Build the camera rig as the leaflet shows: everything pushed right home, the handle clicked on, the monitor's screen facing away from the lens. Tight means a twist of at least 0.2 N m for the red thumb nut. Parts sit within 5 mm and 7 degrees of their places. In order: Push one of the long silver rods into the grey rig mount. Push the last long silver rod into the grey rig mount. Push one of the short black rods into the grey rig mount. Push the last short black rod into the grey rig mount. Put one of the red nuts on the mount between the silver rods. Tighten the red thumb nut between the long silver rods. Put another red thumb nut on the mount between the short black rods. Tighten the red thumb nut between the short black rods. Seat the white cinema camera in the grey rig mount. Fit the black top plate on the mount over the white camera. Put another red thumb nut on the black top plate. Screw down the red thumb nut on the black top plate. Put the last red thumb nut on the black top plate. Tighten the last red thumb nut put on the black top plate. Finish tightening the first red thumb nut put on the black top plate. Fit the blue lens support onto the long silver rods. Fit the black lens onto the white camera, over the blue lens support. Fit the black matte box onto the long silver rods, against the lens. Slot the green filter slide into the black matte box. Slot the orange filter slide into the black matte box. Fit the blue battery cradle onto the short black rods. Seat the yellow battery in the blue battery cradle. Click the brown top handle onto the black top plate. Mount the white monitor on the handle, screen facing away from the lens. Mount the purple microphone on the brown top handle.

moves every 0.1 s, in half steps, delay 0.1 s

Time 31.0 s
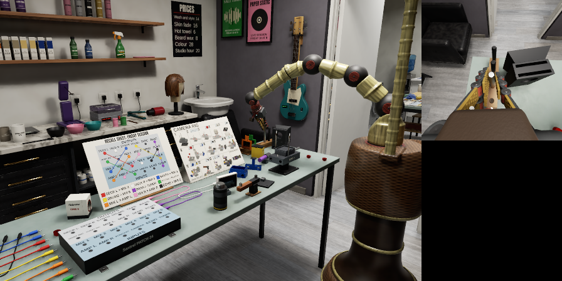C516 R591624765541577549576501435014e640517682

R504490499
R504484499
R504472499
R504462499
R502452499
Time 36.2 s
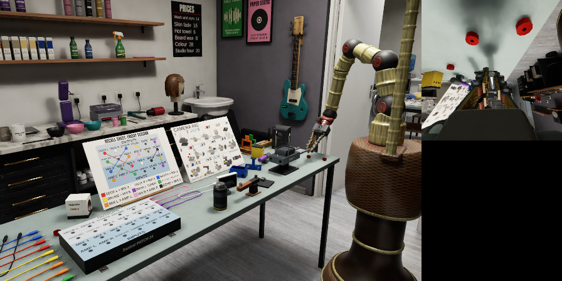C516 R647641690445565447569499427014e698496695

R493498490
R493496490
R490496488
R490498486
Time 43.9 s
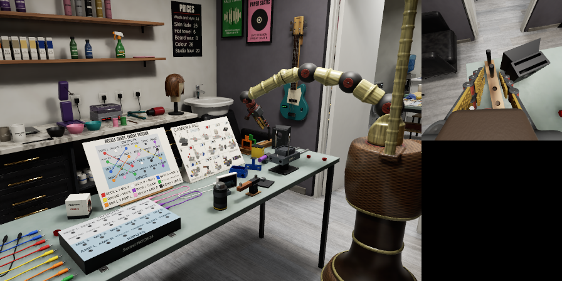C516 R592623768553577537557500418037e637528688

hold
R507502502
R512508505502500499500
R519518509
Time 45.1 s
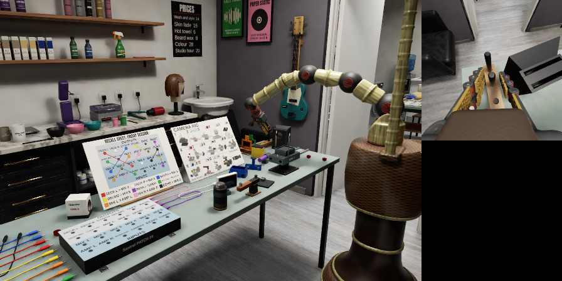C516 R600635774553576537557501418037e639531693

hold
R504496499500500500470
hold
hold
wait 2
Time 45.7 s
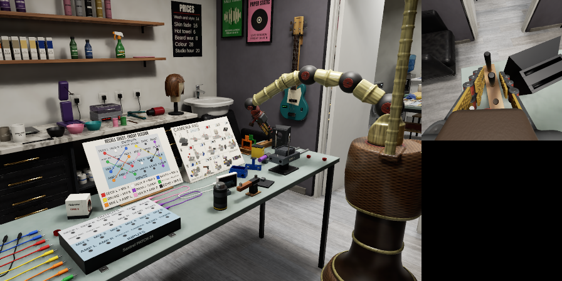C516 R600635774553576537557501418037e639531693

hold
hold
hold
hold
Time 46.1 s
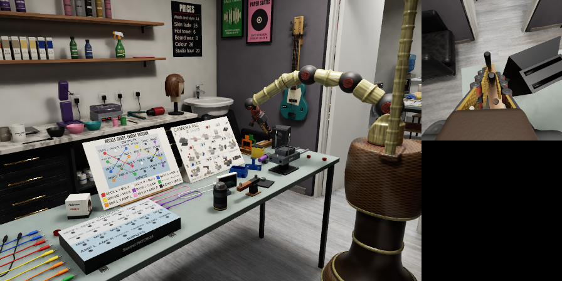C516 R600635774553576537557501418014e639531693

hold
hold
hold
hold
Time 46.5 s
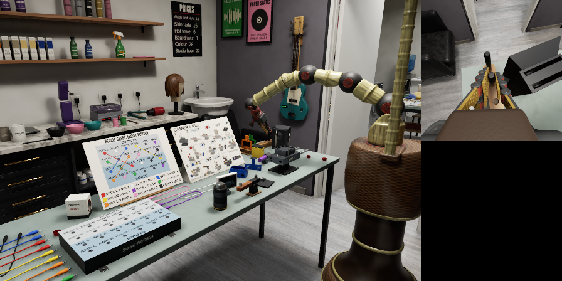C516 R600635774553576537557501418014e639531693

hold
R502490499
R502482499
R504470499
R504462499
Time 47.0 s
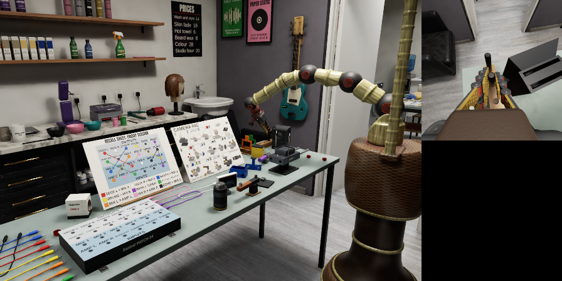C516 R600633774553576537557501418013e639530692

R504452499
R501446498
R495442491495496497500
R488442480492488494500
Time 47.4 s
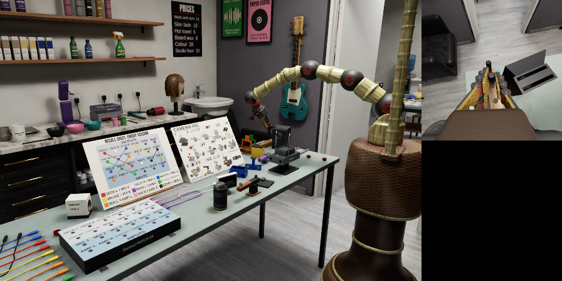C516 R600623774553576537557500418013e641525691

R474440466488480489500
R463436452484472486500
R454438440479466483500
R450438433476462480500
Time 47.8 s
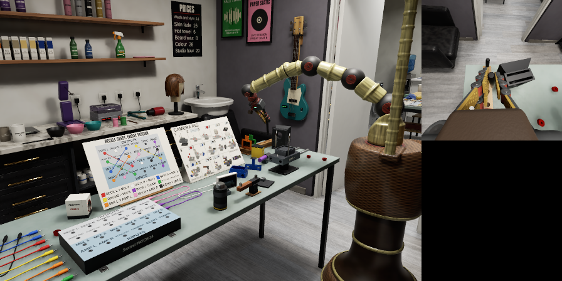C516 R593610765553576539570487430013e639519686

R447438430473462479500
R447440432473462479500
R453446428473460479500
R460452424475460478500
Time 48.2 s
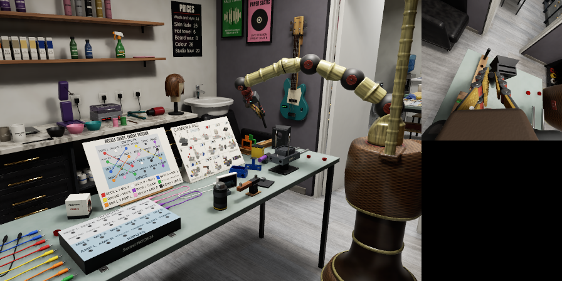C516 R580598750553575540583463458013e635516677

R471462415475462478500
R482474407473462477500
R490484401473462477500
R496494397474462476500
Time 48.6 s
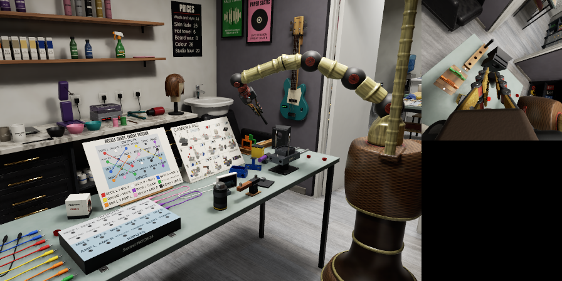C516 R574591731554573542582443493013e632512666

R497496395475462478500
R499498394473462477500
R499496394473464477500
R499496396473464477500
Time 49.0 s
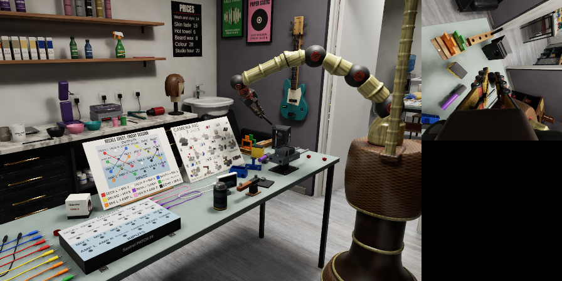C516 R573591707554571545568432528013e633505654

R499496394473464477500
R499498394474464474500
R499498394474464474500
R499498394472464475500
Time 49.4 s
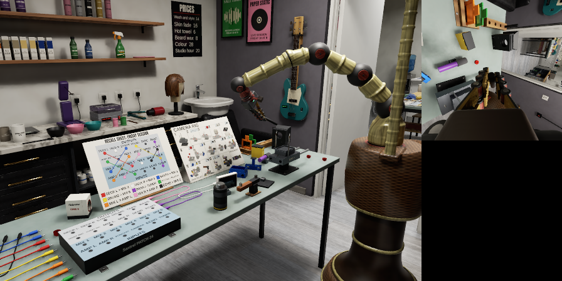C516 R572591684554570546542429557013e632503642

R499496394472464475500
R499496394474464474500
R499496394474464474500
R497496395472464475500
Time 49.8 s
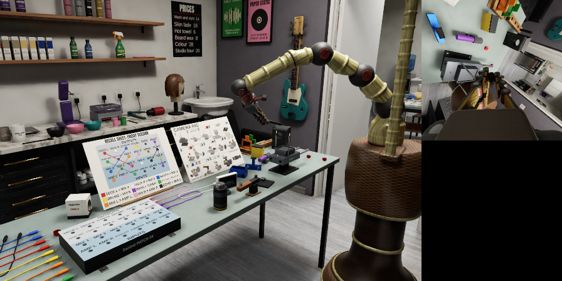C516 R571591661555568548509438578013e632503630

R498496397472466475500
R499496396474466474500
R499496394474464474500
R499498396473464472500
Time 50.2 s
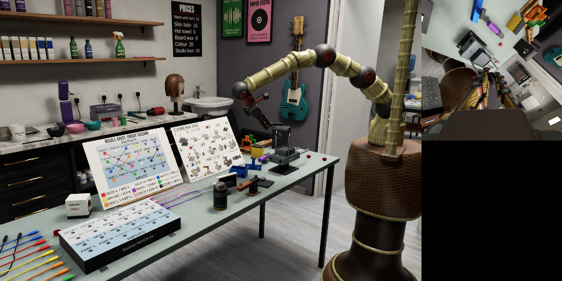C516 R570591637555567550476456586013e630505618

R500510406473466472500
R499526423473466472500
R501548446474468474500
R503568466477472477500
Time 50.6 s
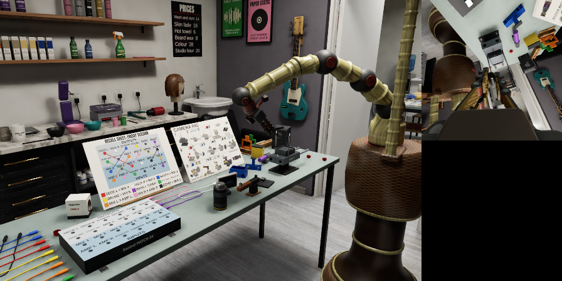C516 R569597617555565552443484581013e627514606

R502586485482476482500
R503596497486482487500
R504602501492490494500
R504598501497496497500
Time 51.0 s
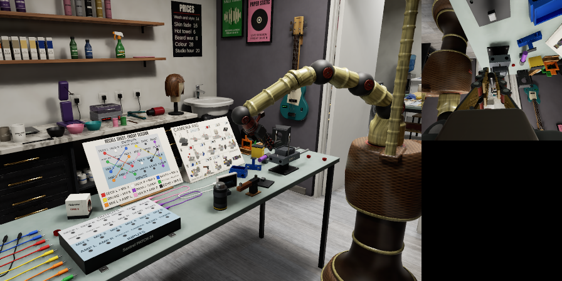C516 R569618615555564553432499573013e622525603

R504588499498498501500
R502578499
R504562501
R504546501
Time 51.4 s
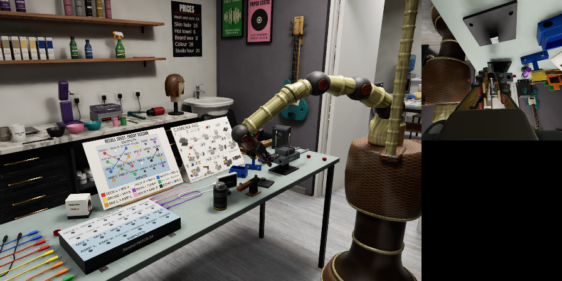C516 R569635615555564553431500572013e619534602

R502526499
R502512499
R504504501
hold
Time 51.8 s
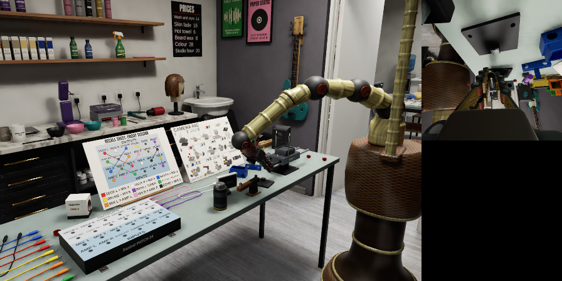C516 R569641614555565553431500572013e618539602

hold
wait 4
R502494501
hold
hold
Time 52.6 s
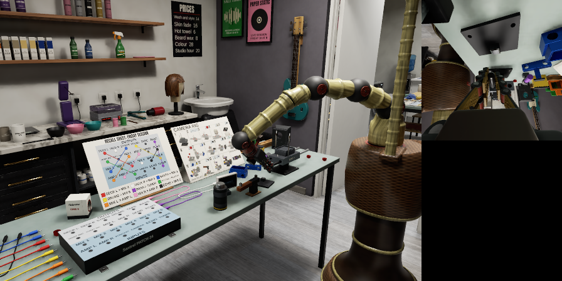C516 R569641615555565553431499572013e618539602

hold
R505496503
R506498507
R509498510
R509498510
R509498510
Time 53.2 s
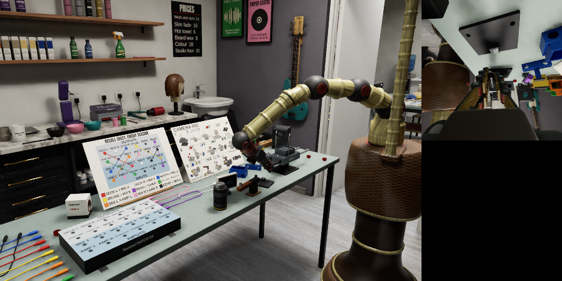C516 R569641616555565553431500572013e618539603

R511496509
R511496509
R510496507
R512496507
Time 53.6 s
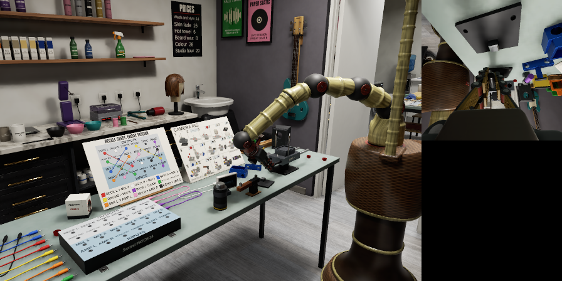C516 R571641618555565553431499572013e619537604

R510494507
R511494509
R513496509
R515496510
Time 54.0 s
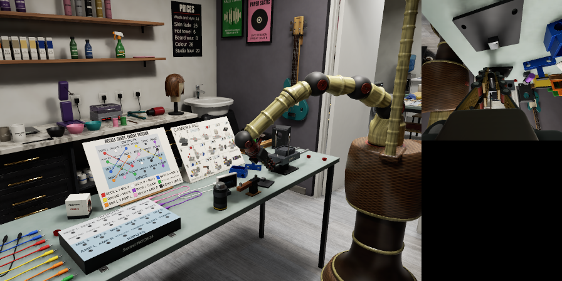C516 R572641619555565552431499572013e619535604

R516498512
R516496514
R519498515
R521498517
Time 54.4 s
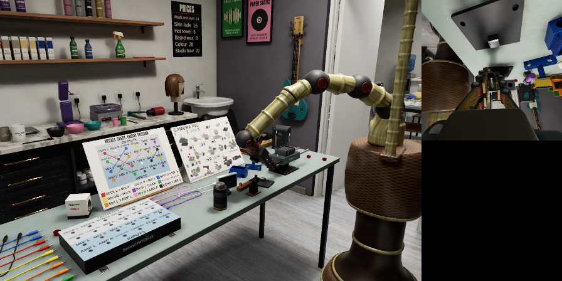C516 R573641620554566552431499572013e620533605

R521498517
R521498517
R519498517
R519498517
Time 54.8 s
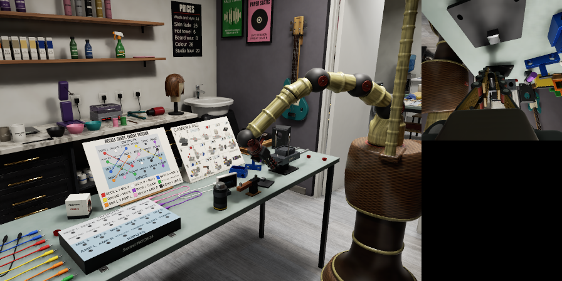C516 R575641622554566552431499572013e621530606

R521498517
R521498517
R519498515
R519498515
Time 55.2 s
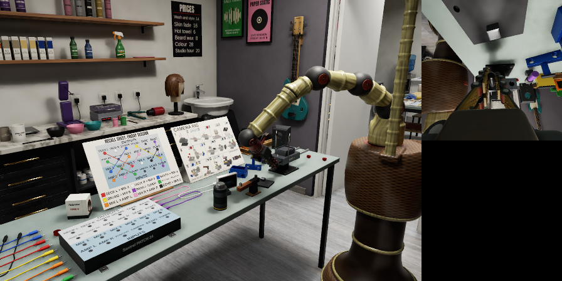C516 R577641624554566552431499572013e621529607

R519498517
R521498517
R521498517
R519498517
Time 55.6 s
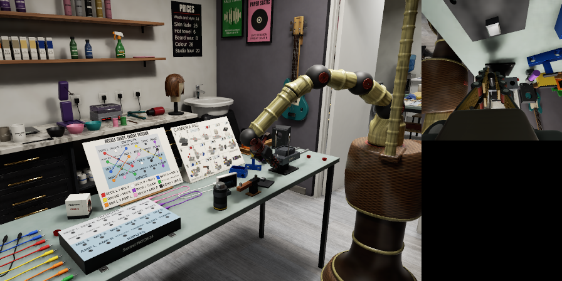C516 R579641625554566552431499572013e622527608

R519498517
R519500515
hold
hold
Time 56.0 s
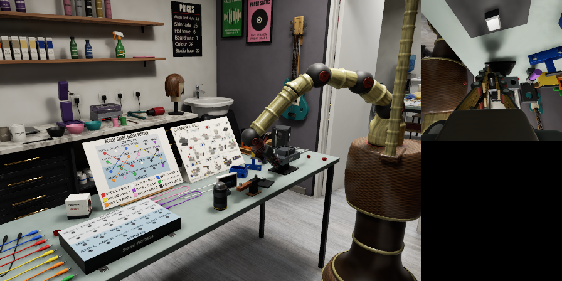C516 R580641627554566552431499573013e623526609

R512498507501500498518
R507498504
R504496501
hold
hold
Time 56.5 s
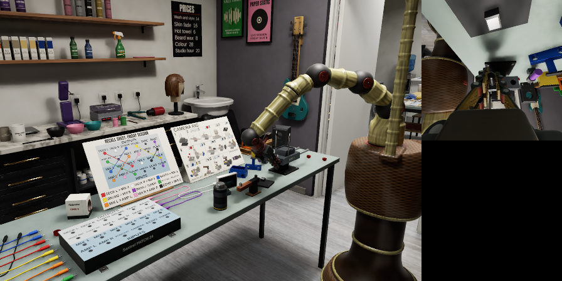C516 R581641627555566552431500573013e622526609

hold
R501498498
hold
hold
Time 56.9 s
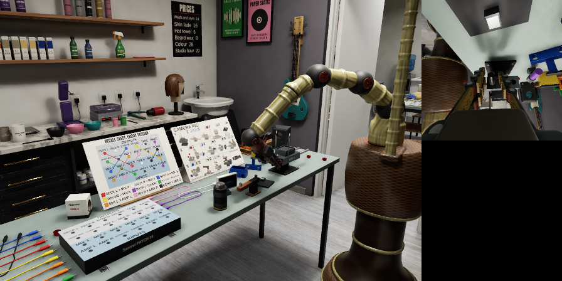C516 R581641627555565552431500573032e622527608

hold
R499490496
R493482490499500502500
R484474482
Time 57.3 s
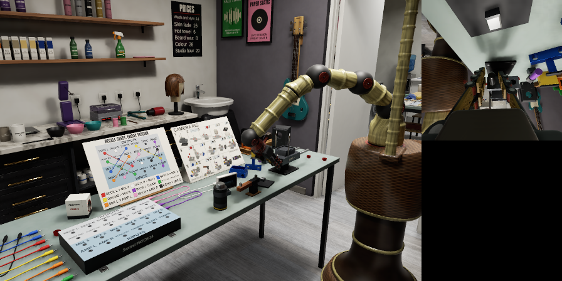C516 R580641627555565552431500573032e622527608

R477464477
R473454477
R474446482500500500506
R485440500
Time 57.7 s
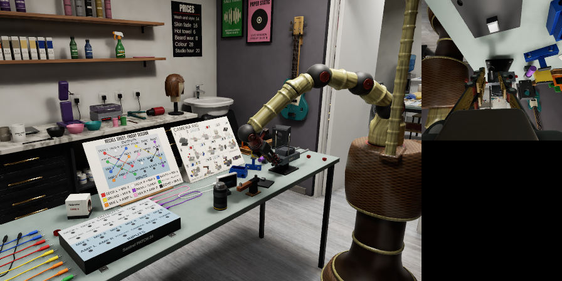C516 R575634622554566552431499573032e622526606

R498432521
R513426546
R522420562501500502500
R526418570
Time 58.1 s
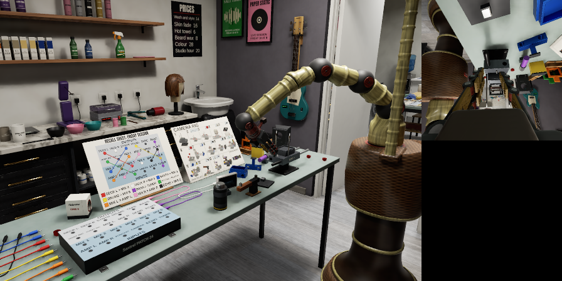C516 R573620626554566552431499572038e625518609

R524418570
R524420570499500502500
R525420572498502507500
R527418571496502514500
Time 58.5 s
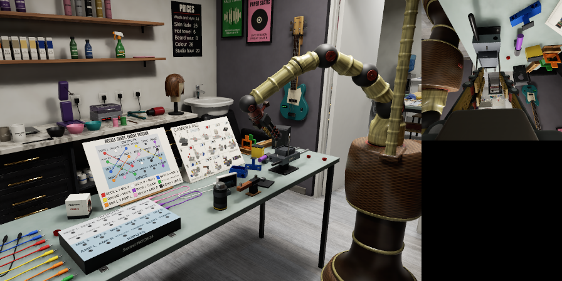C516 R578603642553567552431499572038e633503618

R527418571493502521500
R527418571491502527500
R527422571488504532500
R528432575487504533500
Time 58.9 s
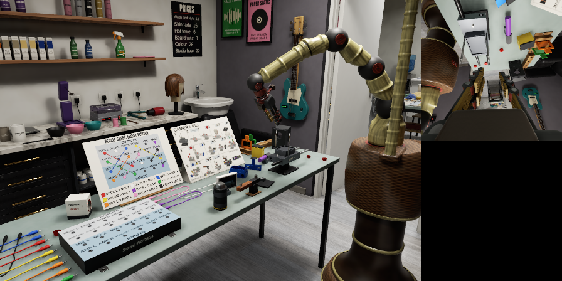C516 R583586657543577547433492574038e649485628

R527444580487504533500
R529462587487504533500
R530476591485506534500
R532488597485506534500
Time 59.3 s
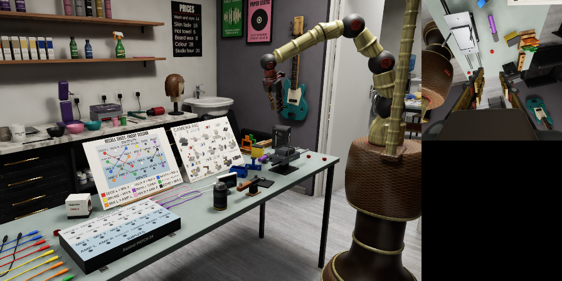C516 R588575675523590537438484577038e670470637

R533494601485506534500
R535496600484506532500
R533496601482506532500
R532496599482506532500
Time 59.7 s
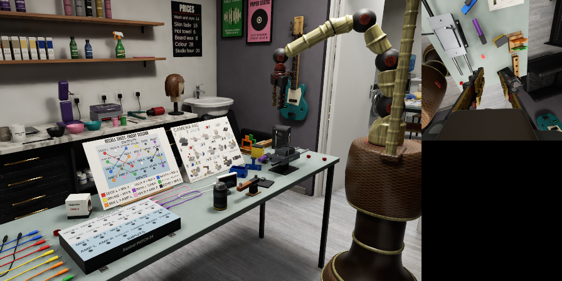C516 R595574697501597524447480582038e685465645

R535498600482506530500
R533496601480506531500
R530498599480506531500
R530506598480504531500
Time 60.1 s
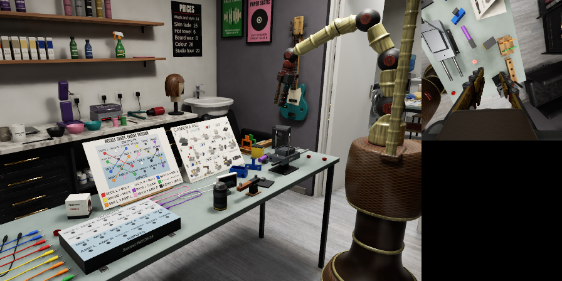C516 R602574719479597509456482588038e693464653

R531516593479504529500
R530530589479506529500
R528544584477506529500
R527556580477504527500
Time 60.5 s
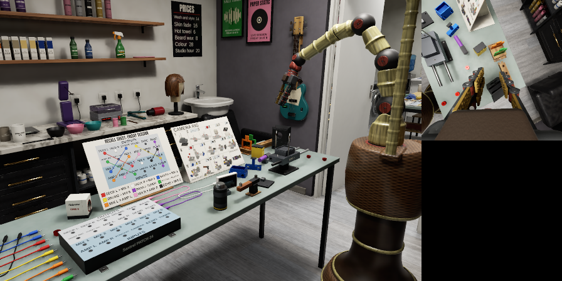C516 R608578741458591495463488592038e694469668

R524562578480504524500
R524566576483504519500
R526564576488504516500
R528566575493502510500
